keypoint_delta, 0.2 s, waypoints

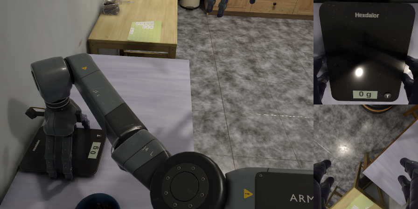R 259 342 893, 0 100 0, -75 0 -66, 151, tips 22 -87 176, 22 87 176, -22 87 176, -22 -87 176. L -235 646 516, 0 100 0, 8 0 100, 151, tips 22 92 173, 22 -92 173, -22 -92 173, -22 92 173. Camera 662, 2 67 75, 100 -3 0

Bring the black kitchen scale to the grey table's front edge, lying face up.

R500501500 L500484499500499497500501506t500469507i500548508m500547508r500449508
